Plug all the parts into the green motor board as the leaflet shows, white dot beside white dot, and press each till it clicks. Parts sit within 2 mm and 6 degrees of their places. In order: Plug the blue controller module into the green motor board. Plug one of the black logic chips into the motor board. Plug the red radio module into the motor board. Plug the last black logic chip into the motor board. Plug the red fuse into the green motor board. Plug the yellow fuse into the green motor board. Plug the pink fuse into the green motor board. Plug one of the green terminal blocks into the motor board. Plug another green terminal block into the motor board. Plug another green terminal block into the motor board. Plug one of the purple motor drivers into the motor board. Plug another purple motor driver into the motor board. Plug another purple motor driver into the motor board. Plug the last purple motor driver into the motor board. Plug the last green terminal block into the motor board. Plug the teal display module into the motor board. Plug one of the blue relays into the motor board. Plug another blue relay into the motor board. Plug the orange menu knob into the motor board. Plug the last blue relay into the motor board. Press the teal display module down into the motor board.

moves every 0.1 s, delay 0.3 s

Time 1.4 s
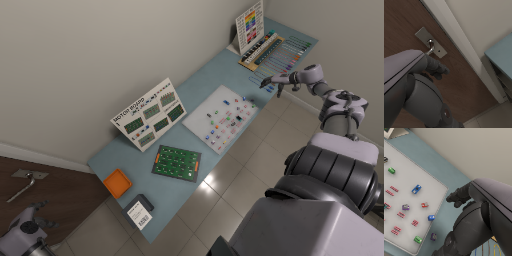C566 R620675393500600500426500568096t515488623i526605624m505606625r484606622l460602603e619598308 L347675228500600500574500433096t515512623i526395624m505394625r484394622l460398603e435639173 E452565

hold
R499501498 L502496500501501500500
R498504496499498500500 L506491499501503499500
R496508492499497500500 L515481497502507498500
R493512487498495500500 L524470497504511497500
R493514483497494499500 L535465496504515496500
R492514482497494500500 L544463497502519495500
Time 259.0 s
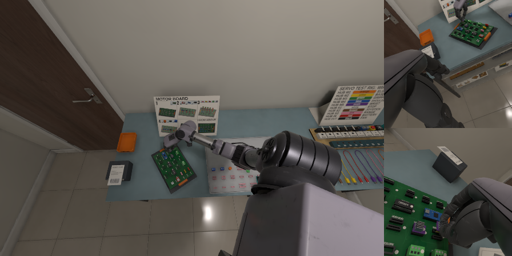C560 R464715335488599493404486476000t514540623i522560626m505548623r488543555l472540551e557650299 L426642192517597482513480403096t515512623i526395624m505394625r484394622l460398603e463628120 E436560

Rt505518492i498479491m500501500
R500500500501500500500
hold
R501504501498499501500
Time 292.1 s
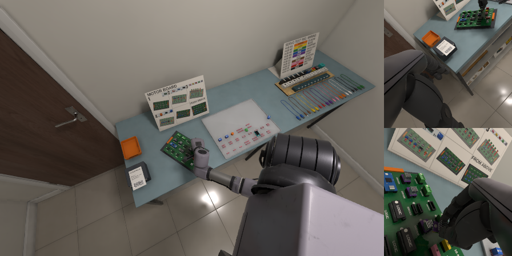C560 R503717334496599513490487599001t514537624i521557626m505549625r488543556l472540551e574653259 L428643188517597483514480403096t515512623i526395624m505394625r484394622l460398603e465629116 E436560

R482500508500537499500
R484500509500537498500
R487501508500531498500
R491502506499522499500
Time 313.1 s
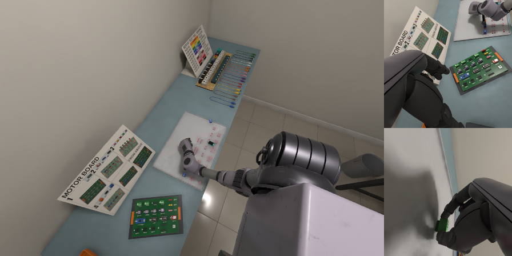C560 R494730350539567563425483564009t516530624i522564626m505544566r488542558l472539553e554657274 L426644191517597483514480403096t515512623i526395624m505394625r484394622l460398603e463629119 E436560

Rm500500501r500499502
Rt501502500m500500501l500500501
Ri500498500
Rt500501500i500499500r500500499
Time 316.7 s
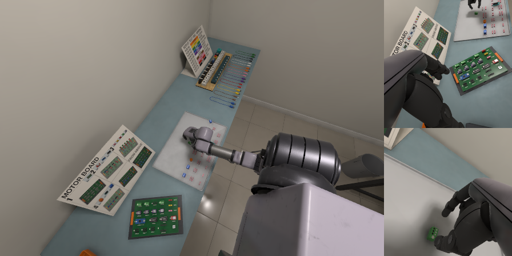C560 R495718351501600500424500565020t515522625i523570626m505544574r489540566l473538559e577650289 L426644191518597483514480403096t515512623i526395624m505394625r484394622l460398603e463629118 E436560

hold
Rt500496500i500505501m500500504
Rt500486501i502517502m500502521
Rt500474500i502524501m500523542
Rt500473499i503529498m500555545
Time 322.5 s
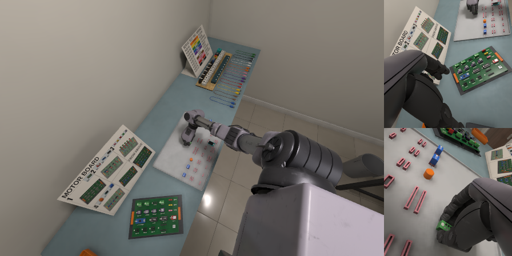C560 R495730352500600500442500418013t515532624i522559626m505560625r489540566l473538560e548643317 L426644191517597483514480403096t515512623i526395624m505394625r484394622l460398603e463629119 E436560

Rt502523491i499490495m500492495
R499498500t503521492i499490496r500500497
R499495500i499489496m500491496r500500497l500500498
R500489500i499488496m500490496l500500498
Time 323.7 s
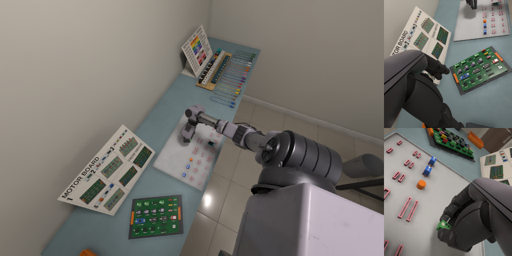C560 R495718352500600501442501418008t515534624i521558626m505557625r488541558l473538554e558642319 L426644191518597483514480403096t515512623i526395624m505394625r484394622l460398603e463629119 E436560

R500500500
B500501501
B498504507
B494509520
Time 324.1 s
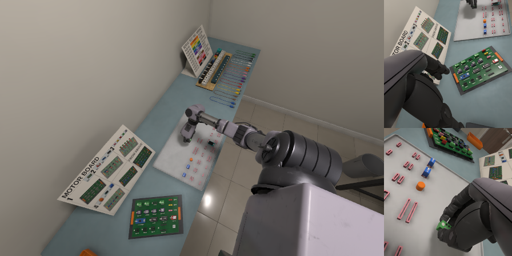C560 R495717352500600500442500418008t515534624i521558626m505557625r488542556l473539552e558642319 L426644191517597483514480403096t515512623i526395624m505394625r484394622l460398603e463629119 E436560

B489516534
B484522548
B480527558
B478530567
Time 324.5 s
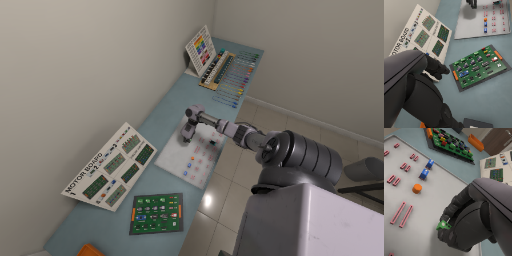C560 R494714353500600500443500418008t515534624i521558626m505557625r488542556l472539551e559638321 L428640191518597483515480403096t515512623i526395624m505394625r484394622l460398603e465626121 E436560

B476533573
B475534575
B474535576
B475534574
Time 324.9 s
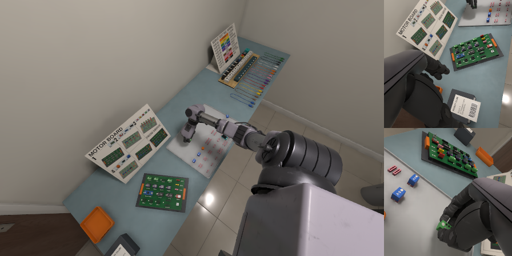C560 R498716351500600500445500417008t515534624i521558626m505557625r488542556l472539551e564640322 L434642188518597483517480403096t515512623i526395624m505394625r484394622l460398603e471627121 E436560

B478531568
B481526558
B484521547
B488516535
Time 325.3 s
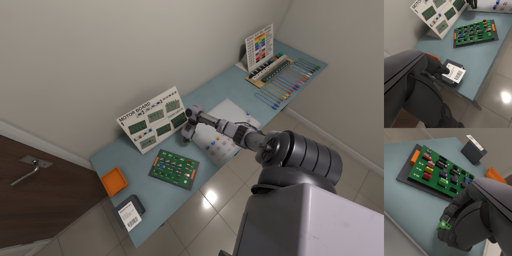C560 R494715346500600500445500417008t515534624i521558626m505557625r488542556l472539551e560639317 L430641184518597483517480403096t515512623i526395624m505394625r484394622l460398603e466626116 E436560

B494510521
hold
hold
hold
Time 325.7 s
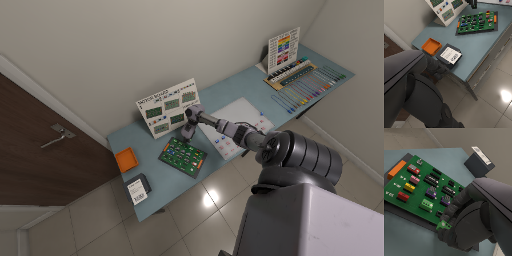C560 R494714348500600500443500418008t515534624i521558626m505557625r488542556l472539551e558638317 L427640186518597483515480403096t515512623i526395624m505394625r484394622l460398603e464625116 E436560

hold
hold
hold
R500500500500505500500
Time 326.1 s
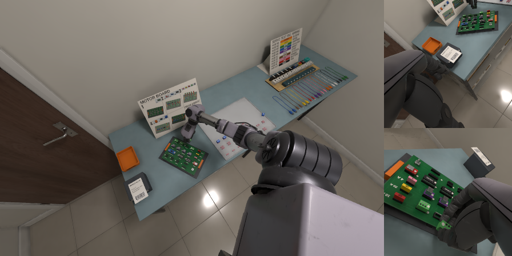C560 R495714349500600500443500418008t515534624i521558626m505557625r488542556l472539551e558638316 L427640188518597483514480403096t515512623i526395624m505394625r484394622l460398603e464626116 E436560

R499500499500512500500
R499500498500521500500
R499500497500529500500
R499500496500533500500
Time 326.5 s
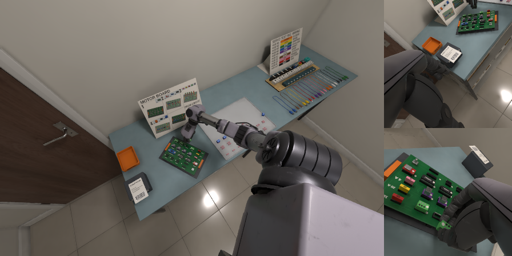C560 R495714349500600500440500420008t515534624i521558626m505557625r488542556l472539551e559638316 L427640188517597483514480403096t515512623i526395624m505394625r484394622l460398603e464626116 E436560

R498500496500535501500
R498500496500535501500
R498500496500535501500
R498500496500536501500
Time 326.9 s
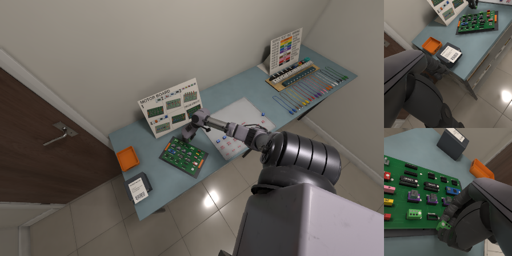C560 R494714348501600500411501454008t515534624i521558626m505557625r488542556l472539551e570638314 L427640188518597483514480403096t515512623i526395624m505394625r484394622l460398603e464626116 E436560

R497500496501536501500
R497500497501535500500
R497500497501535500500
R498501496501536500500
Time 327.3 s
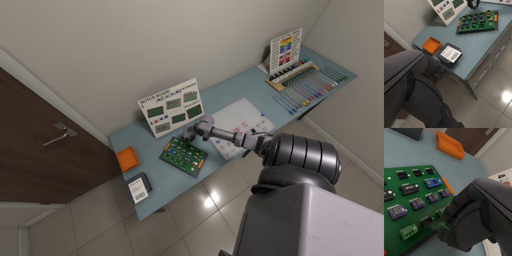C560 R494714347500600499400500497008t515534624i521558626m505557625r488542556l472539551e580640305 L427640188518597483514480403096t515512623i526395624m505394625r484394622l460398603e464626116 E436560

R498501496501536500500
R498500496501535500500
R497500497501535500500
R497500497500536500500t503519493i499487495r500501500l500501500
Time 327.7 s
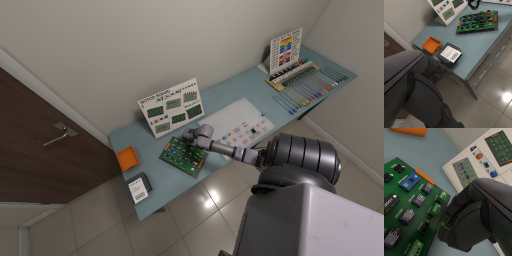C560 R493714345500600499415500553008t515534624i521558626m505557625r488542556l472539551e579646291 L427640188518597483514480403096t515512623i526395624m505394625r484394622l460398603e464626116 E436560

R497500496500536499500
R498500497501536499500
R497501497501536499500
R497501497500536499500
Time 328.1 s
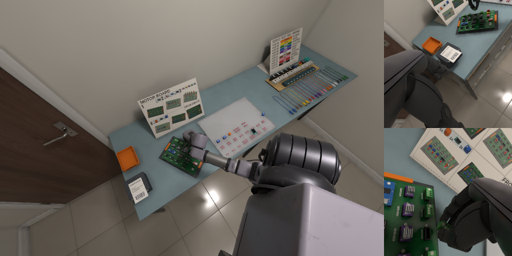C560 R492714344499600499452501588008t515534624i521558626m505557625r488543556l472540551e572650278 L427640188517597483514480403096t515512623i526395624m505394625r484394622l460398603e464626116 E436560

R497500496500536499500
R498500496500535499500
R498500497500533499500
R498503498500525499500
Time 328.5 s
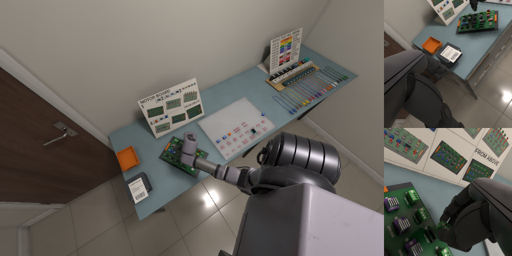C560 R491714343499600499502501600008t515534624i521558626m505557625r488543556l472540551e559653272 L427640188517597483514480403096t515512623i526395624m505394625r484394622l460398603e464626116 E436560

R498505498500517499500
R500504498500508499500
R500501500
hold
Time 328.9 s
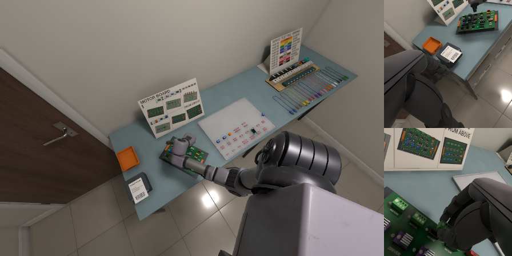C560 R490715341499600500543501590008t515534624i521558626m505557625r488543556l472540551e547654271 L427640188517597483514480403096t515512623i526395624m505394625r484394622l460398603e464626116 E436560

hold
hold
hold
R500505500502497498500t504526489i499484493m500488493
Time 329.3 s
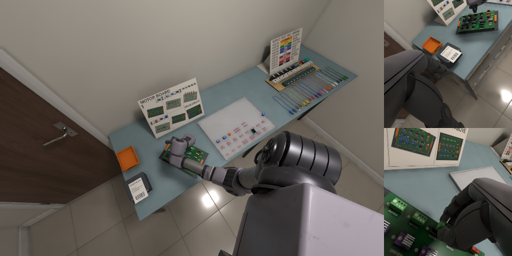C560 R490716341500600500546500589008t515534624i521558626m505557625r488543556l472540551e544653272 L427640188518597483514480403096t515512623i526395624m505394625r484394622l460398603e464626116 E436560

R500510501503495497500t504528488i499483492m500487493
R500512500503496498500
R500510500
R501508500
R500507500
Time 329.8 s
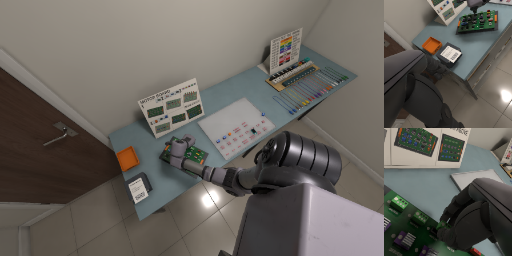C560 R490718342502600502543497590008t516534624i521557625m505557624r488543556l472540551e544653271 L427640188518597483514480403096t515512623i526395624m505394625r484394622l460398603e464626116 E436560

R500507500
R500508500
R500509500
R501511499
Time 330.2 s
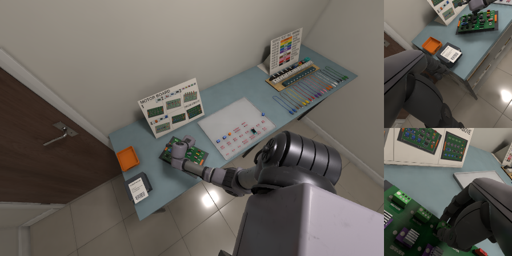C560 R490721342503600504542496591008t515534624i521557625m505557624r488543556l472540551e543653272 L427640188518597483514480403096t515512623i526395624m505394625r484394622l460398603e464626116 E436560

R501510499t503529487i499485494
hold
R501505499
R501500499
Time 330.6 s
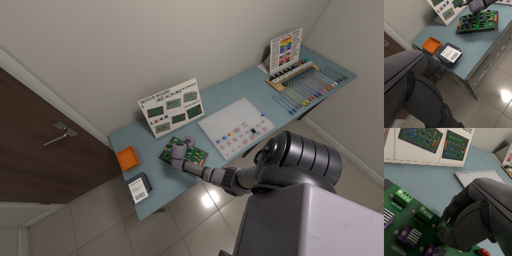C560 R490723342503600504542495591008t515534624i521557625m505556624r488543556l472540551e543653272 L427641188518597483514480403096t515512623i526395624m505394625r484394622l460398603e464626116 E436560

R501498499
R500497500
R500497500
hold
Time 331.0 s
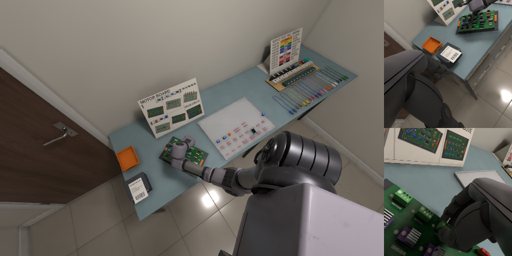C560 R490722342502600504542496591008t515534623i521557625m505557624r488543556l472540551e543653272 L427640188518597483514480403096t515512623i526395624m505394625r484394622l460398603e464626116 E436560

hold
R500499500t501515495i499491497m500493497
Rt500499500i500499500m500499500
Ri500501500m500501500
hold
R500498500t500500499i500501499m500501499
R500496500i500501500m500501500
R500492500t500497500i500504500m500504500
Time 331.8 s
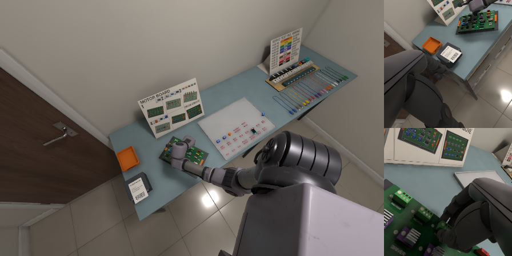C560 R490722342503600504542496591011t515532624i521558626m505558625r488543556l472540551e543653272 L427640188518597483514480403096t515512623i526395624m505394625r484394622l460398603e464626116 E436560

R501490499t500496500
R501489500t500497501i500504500r500499502l500499502
R500490500t500500501m500502500r500498506l500499504
Rr500497507l501498505
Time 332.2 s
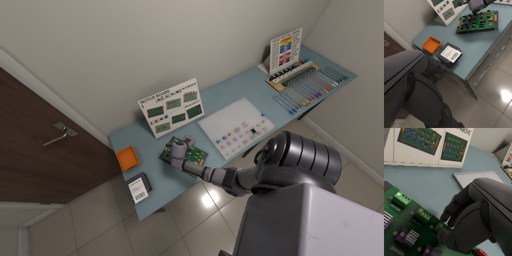C560 R490720342503600504542496591014t515531623i522561625m505560625r488543556l472540551e544653271 L427640188518597483514480403096t515512623i526395624m505394625r484394622l460398603e464626116 E436560

R500498500r500498507l500498505
Rm500501500l500499504
Rr500500503l500500503
Rl500500502
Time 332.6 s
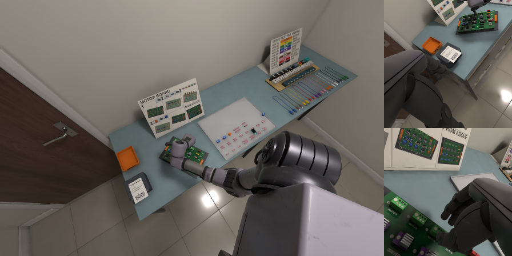C560 R490716342503600504542496591020t515529624i522564625m505563625r488541561l473539555e545654271 L427640188518597483514480403096t515512623i526395624m505394625r484394622l460398603e464626116 E436560

hold
Rt500499500i500502500m500499500
Rt500490502i501512503m500493496
Rt499476502i502526502m500482477
Rt500465499i503534499m500480461
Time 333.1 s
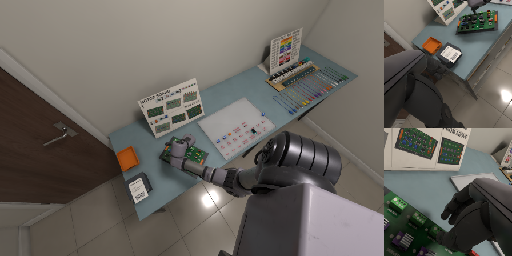C560 R490716342503600504542496591020t515529624i522565625m505564625r489540566l473538559e545654271 L427640188518597483514480403096t515512623i526395624m505394625r484394622l460398603e464626116 E436560

Rt500468497i503528497m500488458
Rm500499474
Rm500500488
Rm500500496
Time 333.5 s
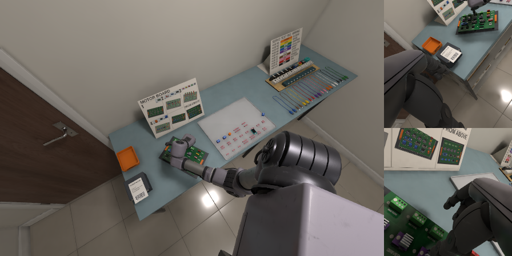C560 R490716342503600504542496591044t514508627i524589628m505546602r489540566l473538559e545654271 L427640188518597483514480403096t515512623i526395624m505394625r484394622l460398603e464626116 E436560

hold
hold
hold
hold
hold
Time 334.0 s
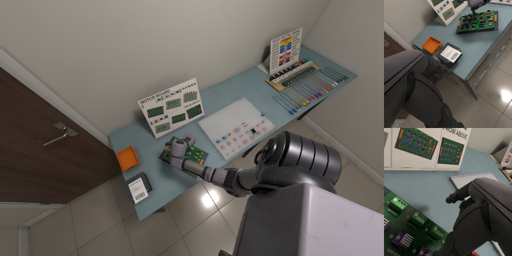C560 R490716342503600504542496591070t515488623i526603625m505544575r489540566l473538559e545654271 L427640188518597483514480403096t515512623i526395624m505394625r484394622l460398603e464626116 E436560

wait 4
R509490502500502500500t500506501i500498500
R522482505499504500500t500509501i499495500
R542486511499508500500t500512501i499492500
R556496515499511500500t500511499i499493499
R565500516500512500500t500511494
R567500516500513500500t500511489i499495497
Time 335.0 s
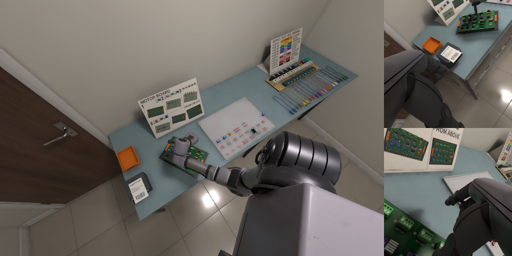C560 R495712343502600503544496590063t515493624i525598627m505544575r489540566l473538559e549654272 L427640188518597483514480403096t515512623i526395624m505394625r484394622l460398603e464626116 E436560

R568500517499513500500t500511486i499493493
R568500518499513500500t500510489i499491489
R567499517499513500500t500510494i499491486
R569499517500514500500t500503498i499491490
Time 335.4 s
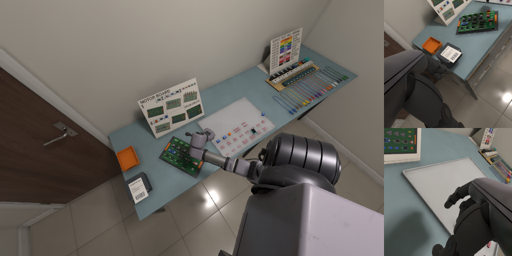C560 R524711350502600502561497579041t515510617i524589625m505544575r489540566l473538559e570651280 L427640188518597483514480403096t515512623i526395624m505394625r484394622l460398603e464626116 E436560

R567500517500513500500t500503499i499490495
R566500517499513500500t500503500i499496499
R567500517499513500500i499496500
R569499517499514500500t501503500i500498499m500500499
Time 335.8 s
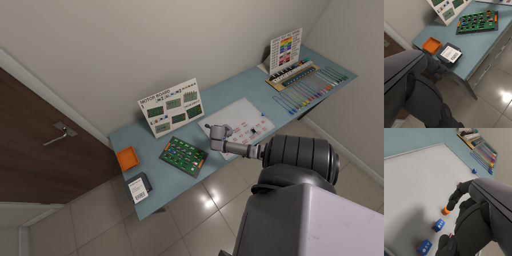C560 R550711356502600501574498567026t515520608i524577611m505544575r489540566l473538559e594638293 L427640188518597483514480403096t515512623i526395624m505394625r484394622l460398603e464626116 E436560

R569499516499514501500t500499500i500499500
R567500517500513501500i500499500
R565504517500512500500t500503499i499495499m500500498r500500498l500500499
R562509515499512500500t500501500i500499500m500500501r500499500l500500501
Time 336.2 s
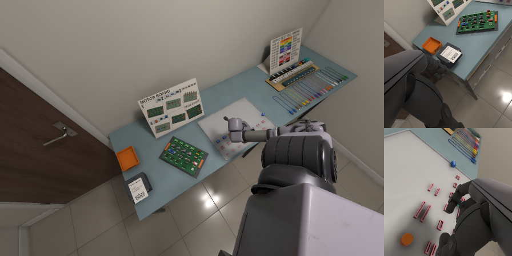C560 R582711364501600500587499549019t516523608i523571609m505544574r489540566l473538559e609616308 L427640188518597483514480403096t515512623i526395624m505394625r484394622l460398603e464626116 E436560

R548513511499510500500m500500501l500500501
R531515508500506500500r500500501l500500501
R513518503
R504519500l500500499
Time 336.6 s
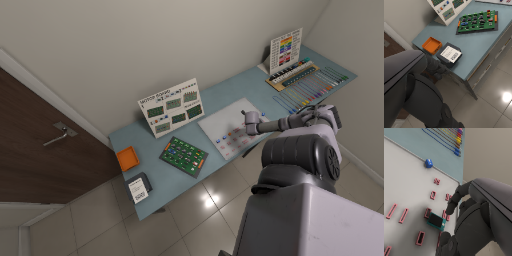C560 R609714371500600499594501533017t516524608i523568609m505544574r489540565l473537560e612603316 L427640188518597483514480403096t515512623i526395624m505394625r484394622l460398603e464626116 E436560

R499513499
R499505500
hold
hold
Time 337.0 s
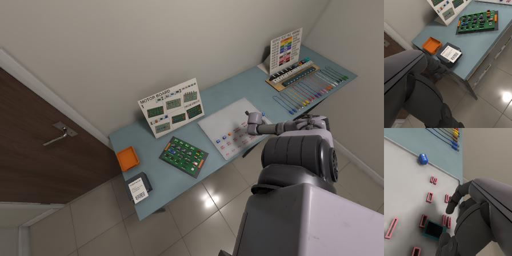C560 R614720373499600499596501530019t515523608i523570609m505544574r489540566l473538560e610612311 L427640188518597483514480403096t515512623i526395624m505394625r484394622l460398603e464626116 E436560

R500508499501501500500t500502500i500499500
R502515498t500505500i500495500
R501518497
R500516499
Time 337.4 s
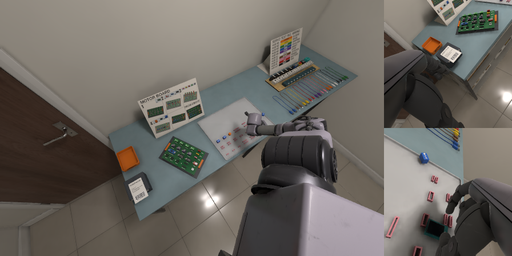C560 R614722373500600499595500530019t515523608i523570609m505544574r489540566l473538559e609614310 L427640188518597483514480403096t515512623i526395624m505394625r484394622l460398603e464626116 E436560

R499511501t500499500i500500501
R500506500t500500499i500497499m500500499
R501503500t500498500i500499500m500499500
R500503500t500499500m500499500
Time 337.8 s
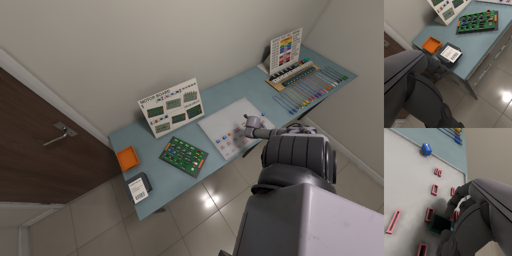C560 R615729372499600500596501529012t515528608i523565609m505544574r489540566l473538559e604622307 L427640188517597483514480403096t515512623i526395624m505394625r484394622l460398603e464626116 E436560

Rt500501501i500501501m500500501
R500502500t500502501
Ri500502501m500501500
Rt500502501
